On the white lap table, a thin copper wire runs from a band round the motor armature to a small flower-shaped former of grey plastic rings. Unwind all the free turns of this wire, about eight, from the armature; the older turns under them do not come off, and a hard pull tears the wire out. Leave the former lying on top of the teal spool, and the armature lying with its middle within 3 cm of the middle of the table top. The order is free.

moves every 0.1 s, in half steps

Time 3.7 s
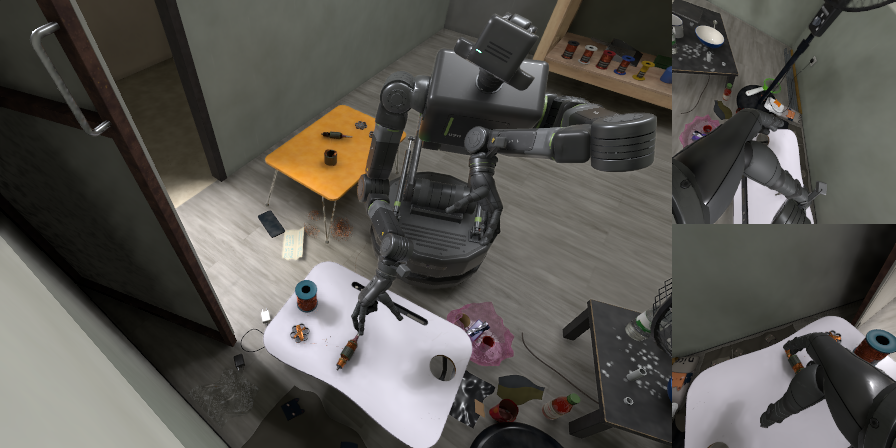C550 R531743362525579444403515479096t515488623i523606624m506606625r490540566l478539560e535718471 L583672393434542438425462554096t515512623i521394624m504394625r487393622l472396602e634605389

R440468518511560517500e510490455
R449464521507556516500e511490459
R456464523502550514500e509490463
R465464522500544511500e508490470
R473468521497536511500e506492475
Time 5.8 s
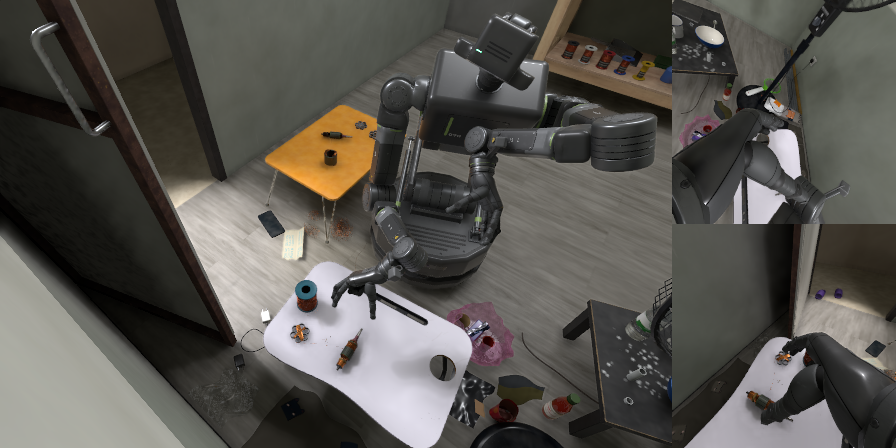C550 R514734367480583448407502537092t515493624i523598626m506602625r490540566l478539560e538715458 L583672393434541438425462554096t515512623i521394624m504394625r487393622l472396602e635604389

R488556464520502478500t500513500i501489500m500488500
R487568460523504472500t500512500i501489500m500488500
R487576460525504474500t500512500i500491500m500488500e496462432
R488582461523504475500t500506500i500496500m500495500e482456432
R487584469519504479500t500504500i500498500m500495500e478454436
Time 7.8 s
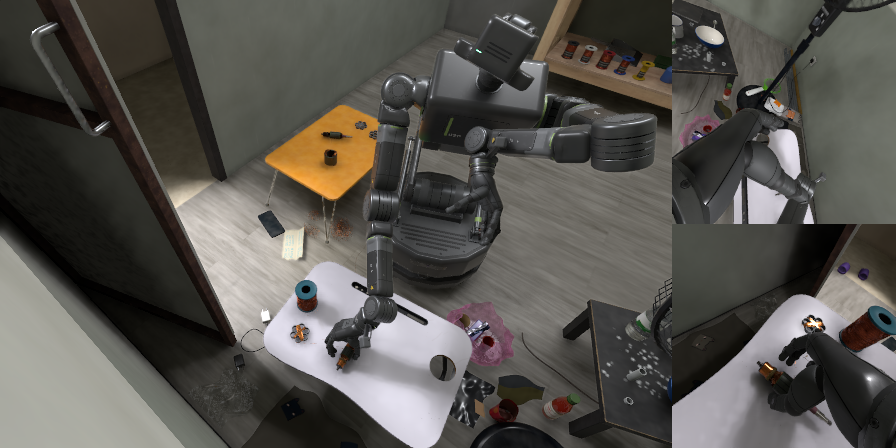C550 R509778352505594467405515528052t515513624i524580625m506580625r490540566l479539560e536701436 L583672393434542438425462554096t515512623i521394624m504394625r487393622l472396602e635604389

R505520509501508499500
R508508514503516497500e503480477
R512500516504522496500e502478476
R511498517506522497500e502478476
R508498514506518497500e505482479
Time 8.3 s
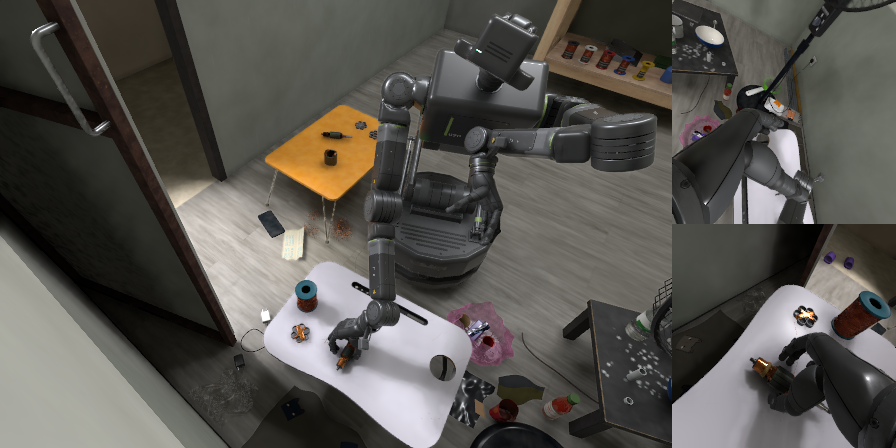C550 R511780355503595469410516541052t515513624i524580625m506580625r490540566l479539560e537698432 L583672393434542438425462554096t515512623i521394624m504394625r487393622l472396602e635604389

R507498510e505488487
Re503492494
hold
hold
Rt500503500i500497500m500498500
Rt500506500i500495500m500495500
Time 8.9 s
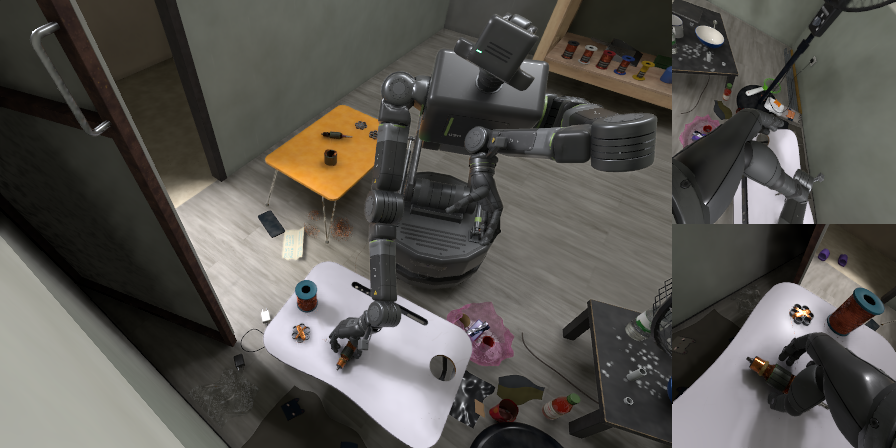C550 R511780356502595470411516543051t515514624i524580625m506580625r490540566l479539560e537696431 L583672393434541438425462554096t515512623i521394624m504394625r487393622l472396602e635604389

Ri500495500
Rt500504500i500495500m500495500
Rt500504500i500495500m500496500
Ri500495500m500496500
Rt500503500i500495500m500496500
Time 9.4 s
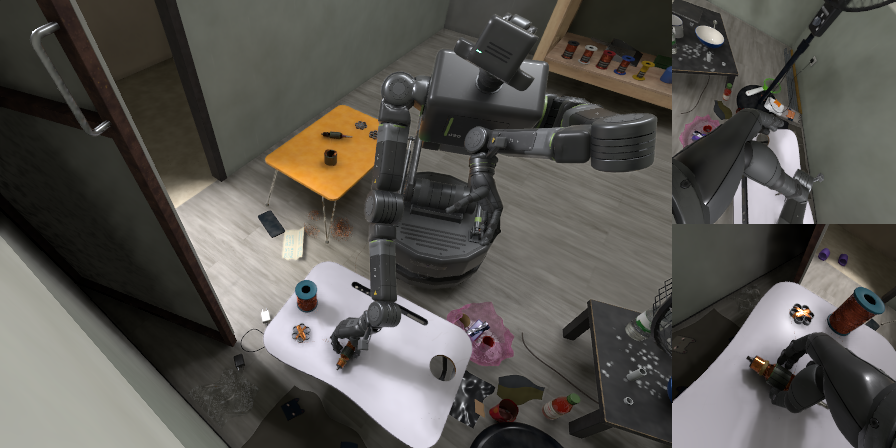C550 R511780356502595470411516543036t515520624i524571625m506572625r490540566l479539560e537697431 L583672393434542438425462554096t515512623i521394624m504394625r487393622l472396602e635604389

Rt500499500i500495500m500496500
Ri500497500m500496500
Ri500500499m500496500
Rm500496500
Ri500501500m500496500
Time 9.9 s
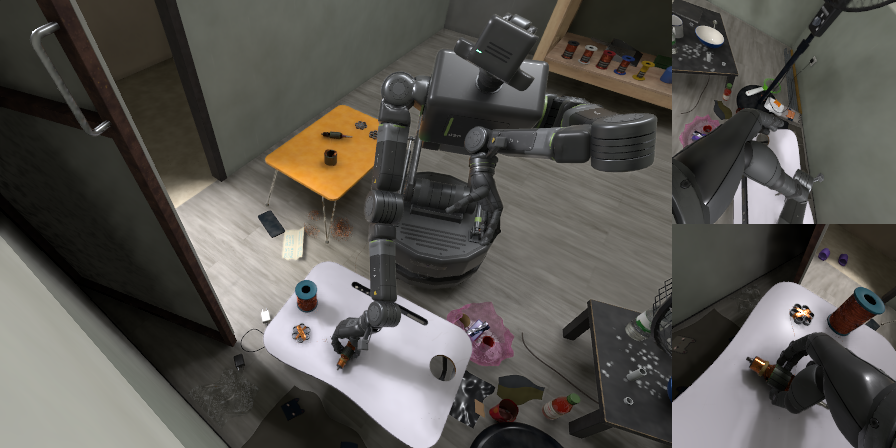C550 R511780356502595470411516543033t515519624i524569625m506566625r490540566l479539560e537697431 L583672393434541438425462554096t515512623i521394624m504394625r487393622l472396602e635604389

Rt500501500i500501500m500501500
Rt501514498i499495499m500495498r500500499l500500499
Rt502527493i499488497m499489495r500500497l500500497
Rt503535488i498484495m499484493l501500497
R500492503i498484495r500500497
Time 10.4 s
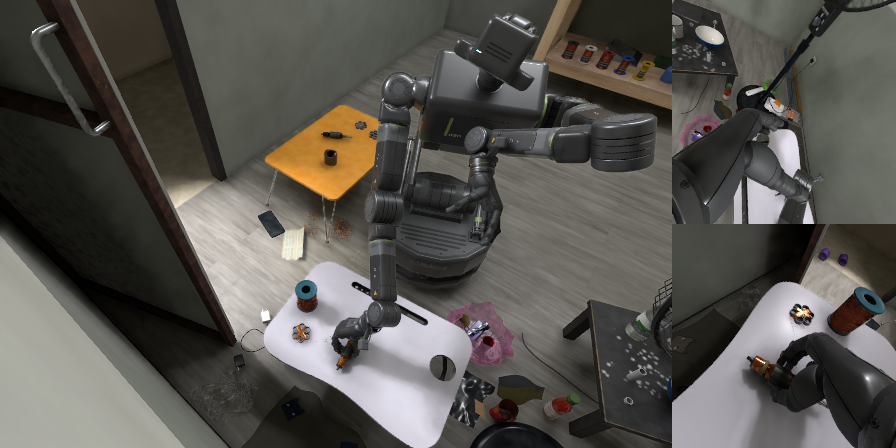C550 R511780356502595470411516543028t515524624i524568625m506566625r490540564l479539557e537697431 L583672393434542438425462554096t515512623i521394624m504394625r487393622l472396602e635604389

R499474501m499483493r500500497l501501497
R494452503i498483495r500500497
R474428508494500503500t504533488m499482493r500500497l500500498
R453416517490498504500r500500497l500500498
R431416524487498507500
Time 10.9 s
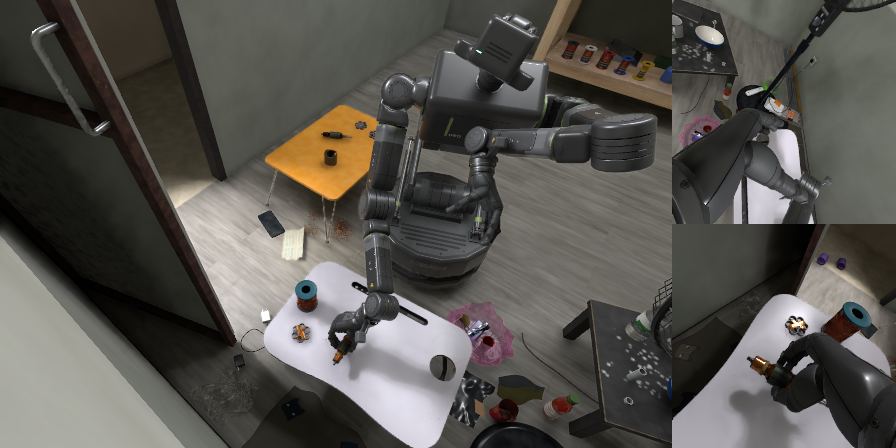C550 R507769357501595467411516542028t514524624i523568625m506566625r491540559l479540554e532703439 L583672393434541438425462554096t515512623i521394624m504394625r487393622l472396602e635604389

R424422522486498508500
R419428522486498508500r499501498l500501498
R417430523483498508500
R416428525483498508500
R419426525483498508500r500502499l500501499
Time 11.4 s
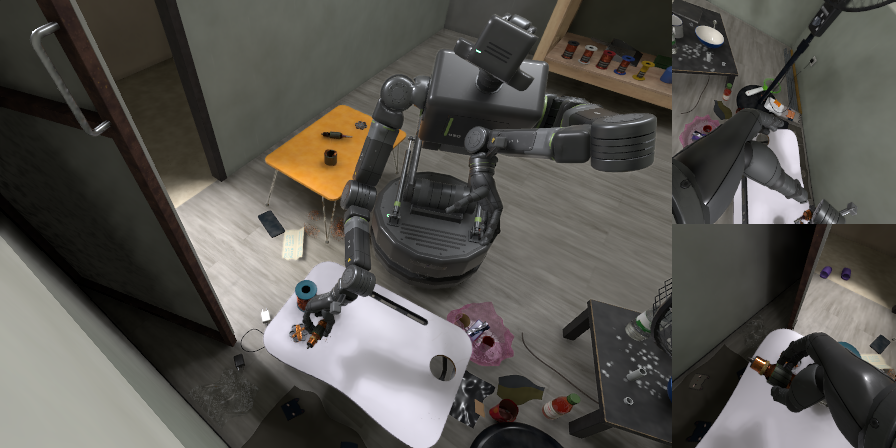C550 R488753362496590456409515539028t514524624i523568625m506566626r490541557l479541551e519707452 L583672393434542438425462554096t515512623i521394624m504394625r487393622l472396602e635604389

R424422522484498509500e447494537
R430418522484498509500e448490535
R443408521481500509500e455492534
R459398517480498511500e465494530
R480392511478498512500e474496525
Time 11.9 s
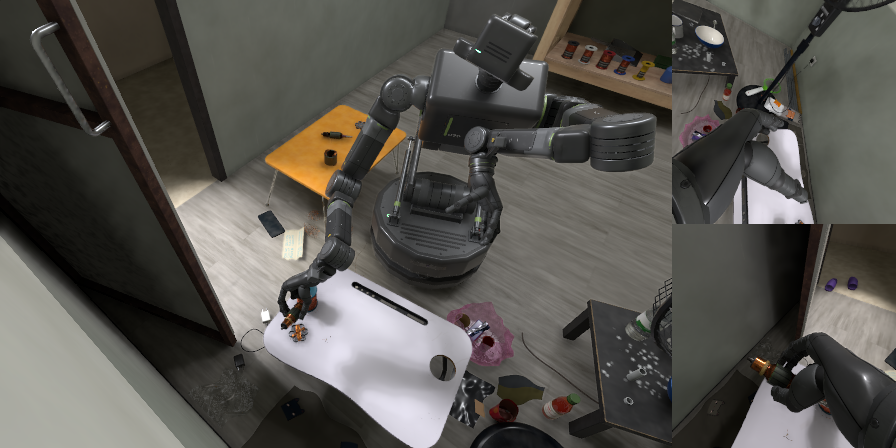C550 R472733366491582443408514536028t514524624i523568625m506566626r490542556l478542551e508706461 L583672393434542438425462554096t515512623i521394624m504394625r487393622l472396602e635604389

R494390508477498514500e480494519
R504388507476498512500e483494514
R505386509476498512500e484494509
R505388509476498512500e486492505
R504388507477498514500e486490502
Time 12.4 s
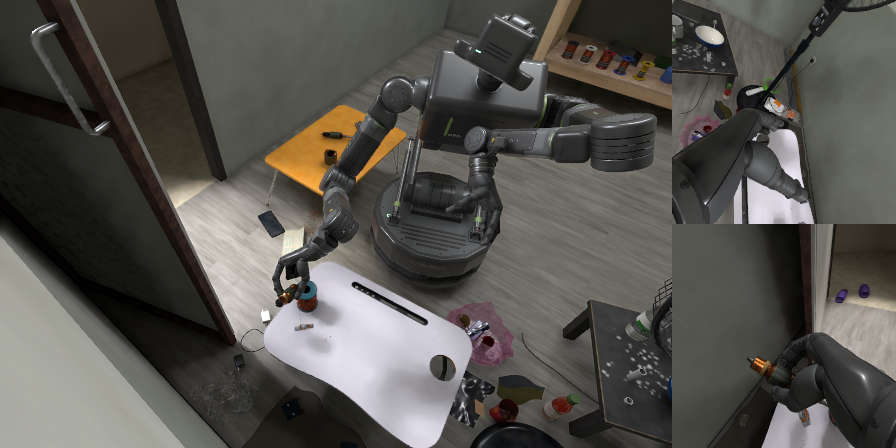C550 R471707367484568429406511531028t514524624i523568625m506566626r490542556l478542551e504705465 L583672393434542438425462554096t515512623i521394624m504394625r487393622l472396602e635604389

R505388509477498514500e484488498
R507390507476496512500e485488495
R507390507476496512500e485488493
R505388509476498512500e486484488
R505388509477498514500e486482485
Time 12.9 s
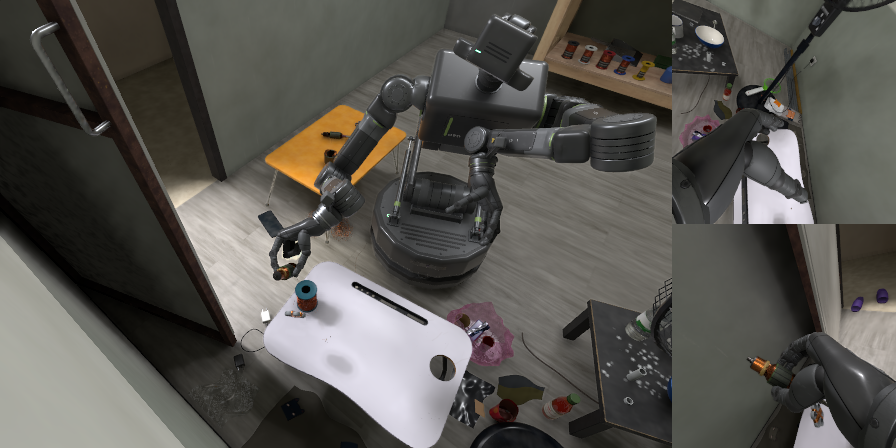C550 R472681368480552417404507527028t514524624i523568625m506566626r490542556l478542551e500702464 L583672393434542438425462554096t515512623i521394624m504394625r487393622l472396602e635604389

R505388509477498514500e486482483
R505388509478498512500e484478477
R505390509480498511500e484476471
R503388509483498508500e484468466
R501386510486498505500e483462459
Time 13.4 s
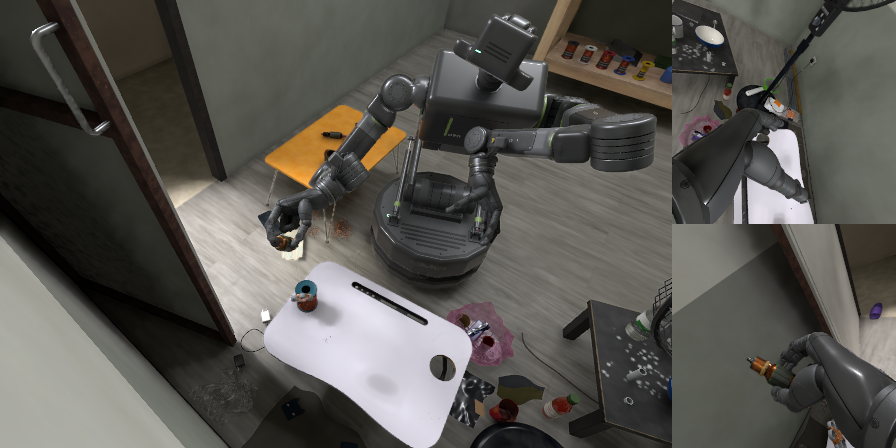C550 R473655370477535409403503525028t513524624i523567625m506566626r490542556l478542551e496696459 L583672393434542438425462554096t515512623i521394624m504394625r487393622l472396602e635604389

R498386510489498505500e481454454
R498386510491498505500e481450451
R498388510491498505500e483444450
R498386510491500505500e484440451
R498388510491500505500e486438453
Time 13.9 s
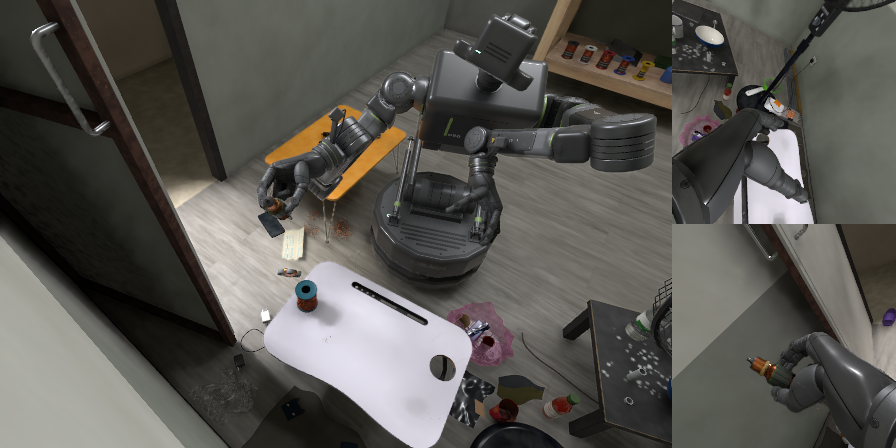C550 R472629371477527406403501524028t513524624i523567625m506566626r490542556l478542551e492684447 L583672393434542438425462554096t515512623i521394624m504394625r487393622l472396602e635604389

R500392508493500504500t506533488e490436457
R500408508494498503500e491444464
R501426507494498503500
R500458506
hold
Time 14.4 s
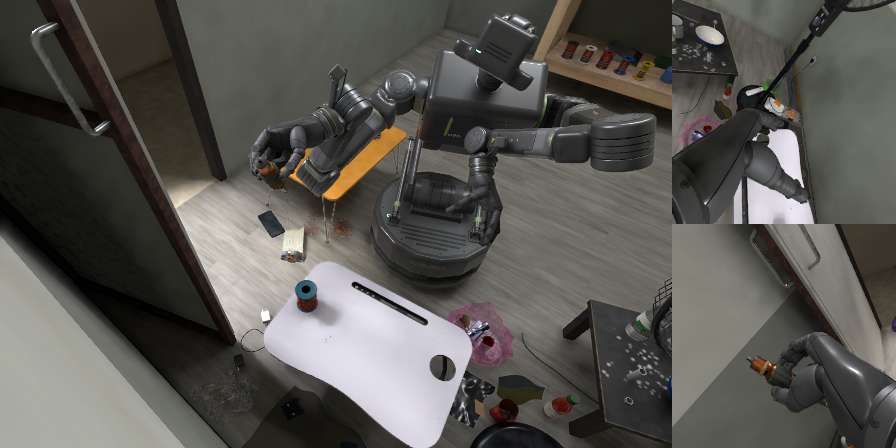C550 R471610373478522405403500523028t514524624i523567625m506566626r490542556l478542551e490672440 L583672393434542438425462554096t515512623i521394624m504394625r487393622l472396602e635604389

hold
hold
hold
R504494502
R506494503
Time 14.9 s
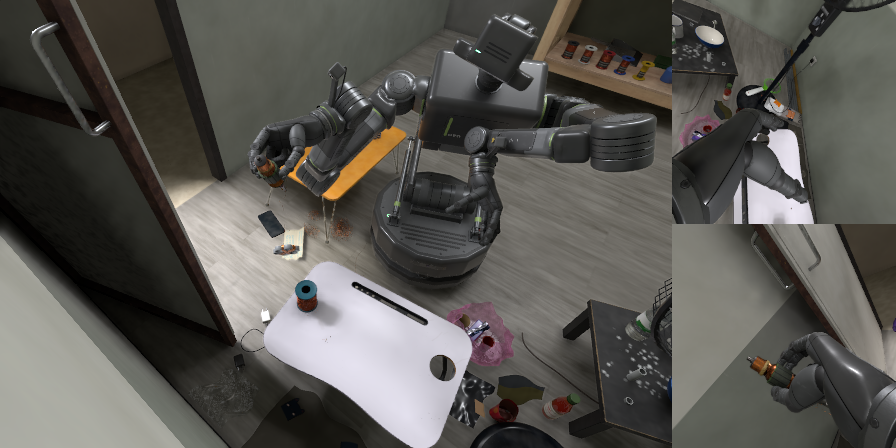C550 R471610373477522405403500523028t514524624i523567625m506566626r490542556l478542551e490672439 L583672393434542438425462554096t515512623i521394624m504394625r487393622l472396602e635604389

hold
hold
hold
hold
hold
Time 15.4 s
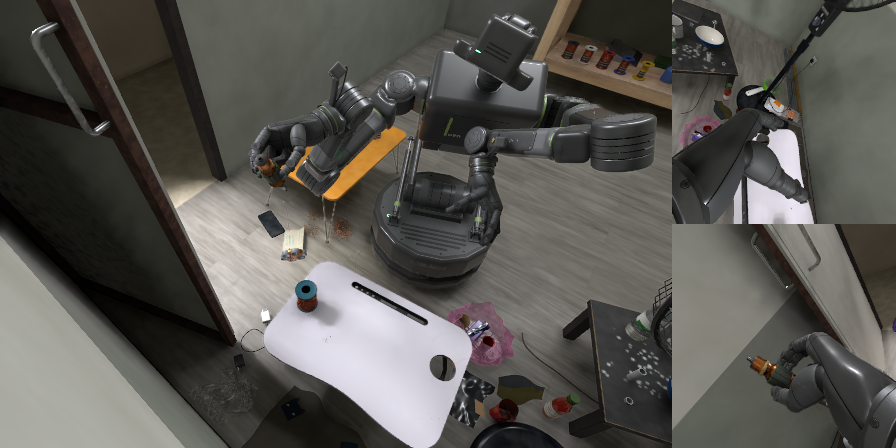C550 R471610373477522405403500523028t514524624i523567625m506566626r490542556l478542551e490672439 L583672393434542438425462554096t515512623i521394624m504394625r487393622l472396602e635604389

hold
hold
hold
hold
hold
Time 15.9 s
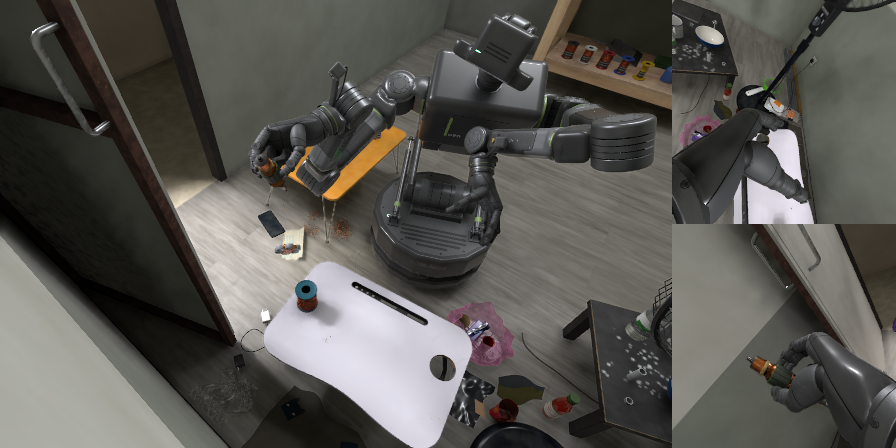C550 R471610373477522405403500523028t514524624i523567625m506566626r490542556l478542551e490672439 L583672393434542438425462554096t515512623i521394624m504394625r487393622l472396602e635604389

hold
hold
hold
hold
hold
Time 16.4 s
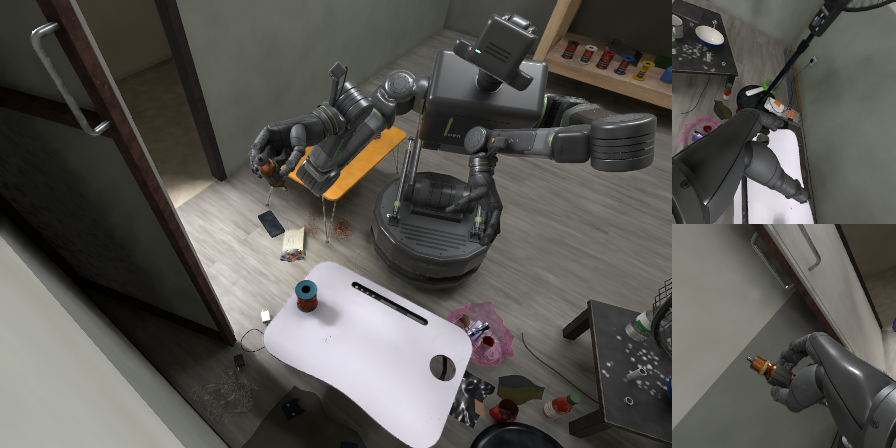C550 R471610373477522405403500523028t514524624i523567625m506566626r490542556l478542551e490672439 L583672393434542438425462554096t515512623i521394624m504394625r487393622l472396602e635604389

hold
hold
hold
hold
hold
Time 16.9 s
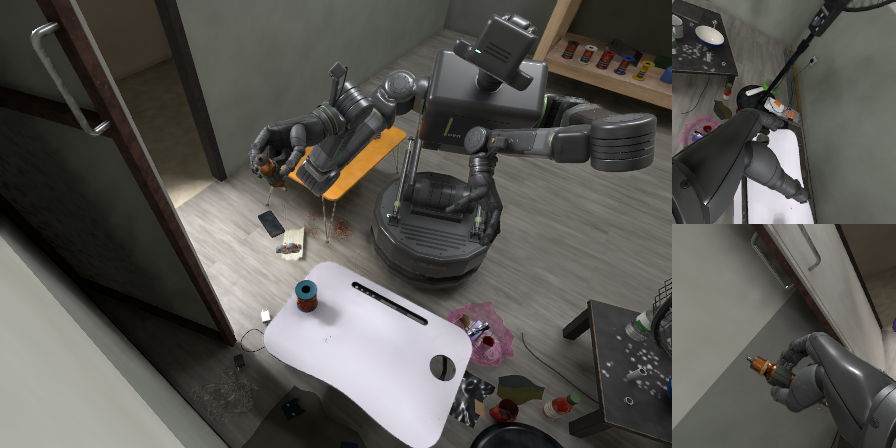C550 R471610373477522405403500523028t514524624i523567625m506566626r490542556l478542551e490672439 L583672393434542438425462554096t515512623i521394624m504394625r487393622l472396602e635604389

hold
hold
hold
hold
hold
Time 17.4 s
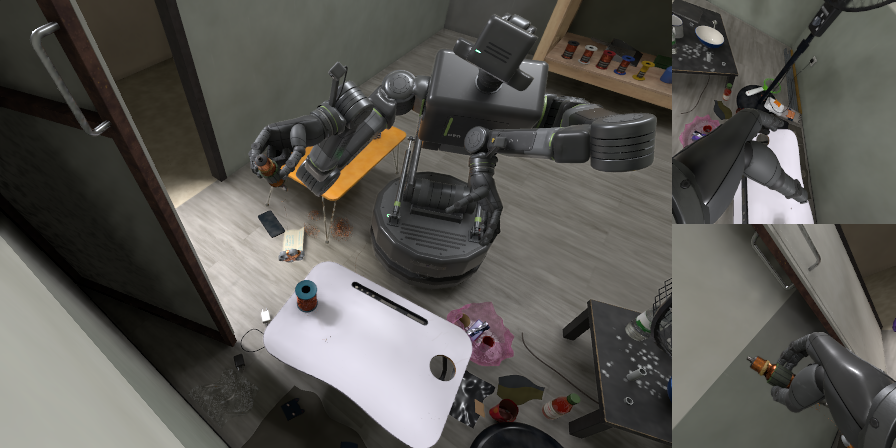C550 R471610373477522405403500523028t514524624i523567625m506566626r490542556l478542551e490672439 L583672393434542438425462554096t515512623i521394624m504394625r487393622l472396602e635604389

hold
hold
hold
hold
hold
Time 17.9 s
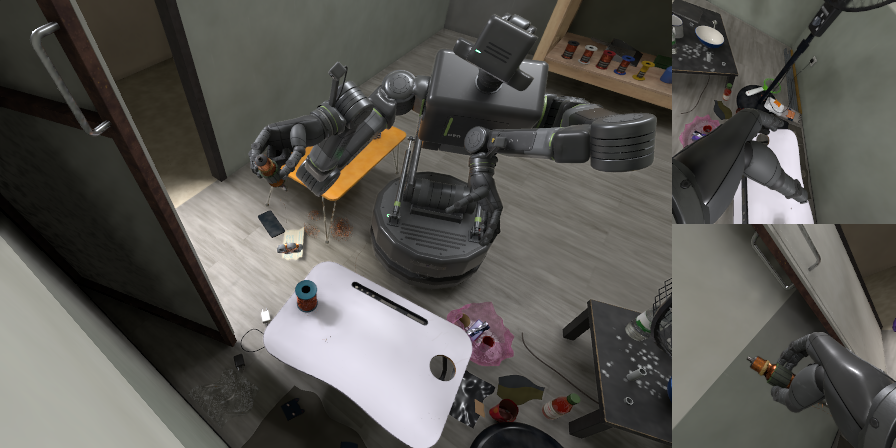C550 R471610373477522405403500523028t514524624i523567625m506566626r490542556l478542551e490672439 L583672393434542438425462554096t515512623i521394624m504394625r487393622l472396602e635604389

hold
hold
hold
hold
hold
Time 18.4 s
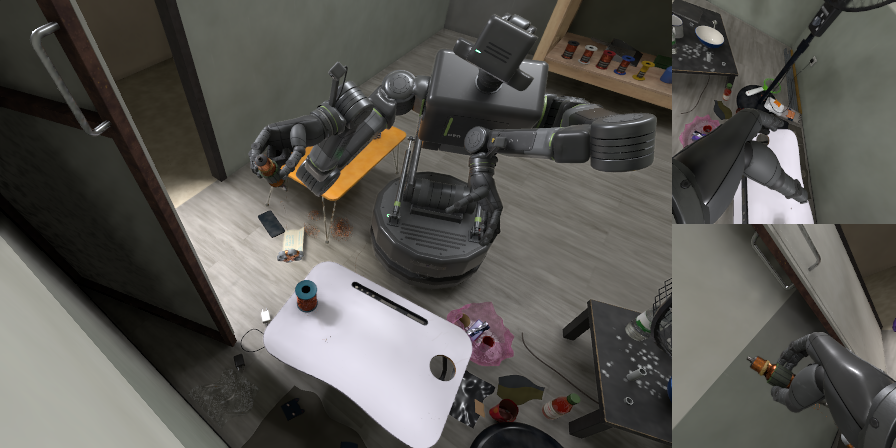C550 R471610373477522405403500523028t514524624i523567625m506566626r490542556l478542551e490672439 L583672393434542438425462554096t515512623i521394624m504394625r487393622l472396602e635604389

hold
hold
hold
R510494493502494528500
R517496486503488555500
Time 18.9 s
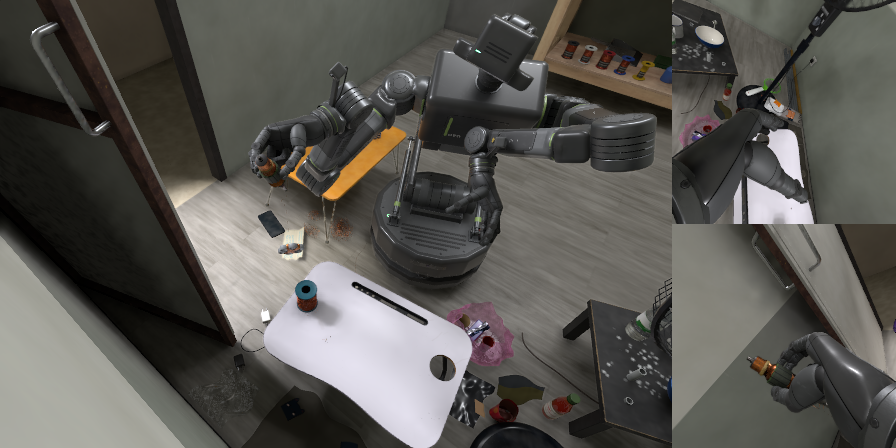C550 R472610373477521405403496522028t514524624i523567625m506566626r490542556l478542551e489672440 L583672393434542438425462554096t515512623i521394624m504394625r487393622l472396602e635604389

R524500485494484572500e467550590
R527502491477484569500e473558600
R531504495457484560500e495572596
R533508499444482548500e525586573
R532508505433482531500e564600536
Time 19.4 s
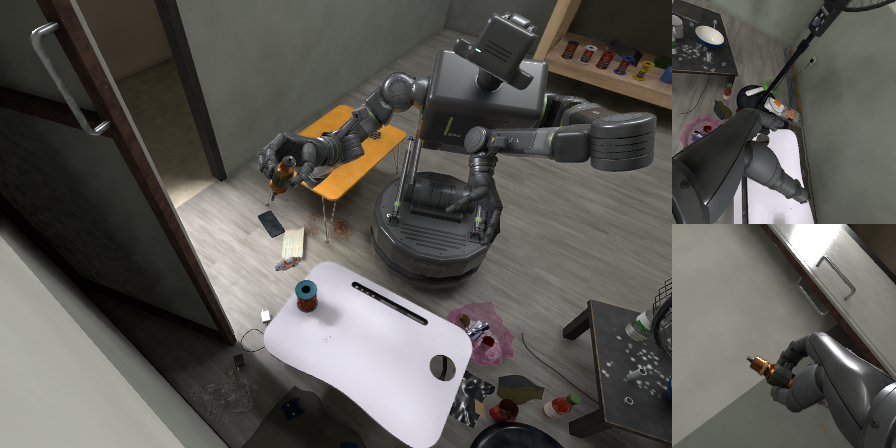C550 R478610370484489402415451519028t514524624i523567625m506565625r490542556l478542551e486686461 L583672393434542438425462554096t515512623i521394624m504394625r487393622l472396602e635604389

R530510508429482515500e603606496
R527508511431484494500e633594462
R524508513436482476500e641572446
R519502517445482456500e627544440
R514500520456482445500e608524442
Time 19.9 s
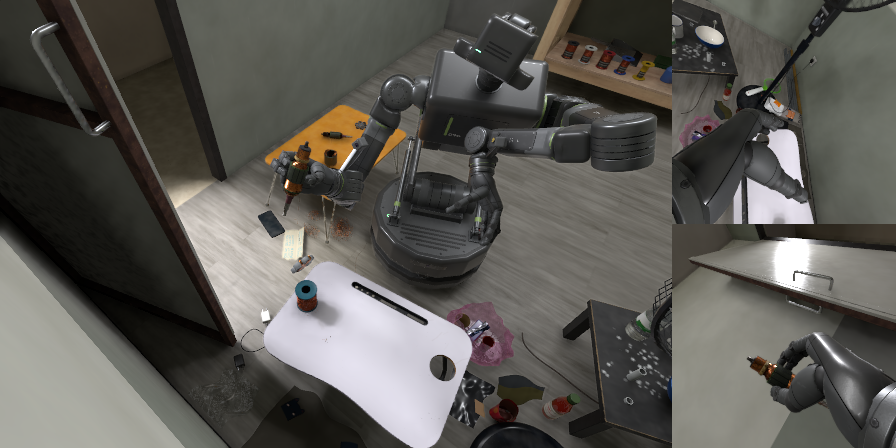C550 R483612373493442419408472529028t515524624i523567625m506565625r490542556l478542551e513706454 L583672393434542438425462554096t515512623i521394624m504394625r487393622l472396602e635604389

R505494520475484436500e581502443
R501490521492484430500e540484446
R498488516515482431500e480460450
R495488510534482437500e449438443
R491484505551482449500e447420432
